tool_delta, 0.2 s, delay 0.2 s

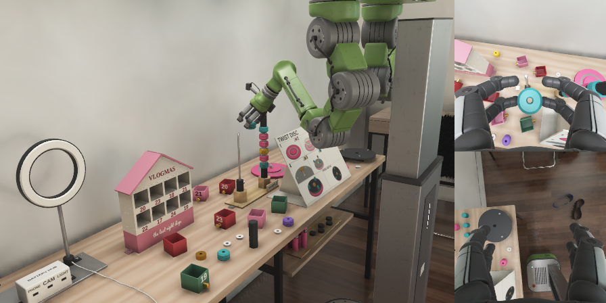R 801 346 1856, 23 94 25, 75 0 -66, 126, tips 18 -74 147, 18 74 147, -18 74 147, -18 -74 147. L 59 343 1485, -54 78 32, 51 0 86, 33, tips 18 24 131, 18 -24 130, -18 -25 130, -18 25 130. Base. Camera 674, -1 29 96, 100 4 0

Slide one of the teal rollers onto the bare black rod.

R500500500t500500500i500500500 L506498506500500500499i500500501m500509497r500491498
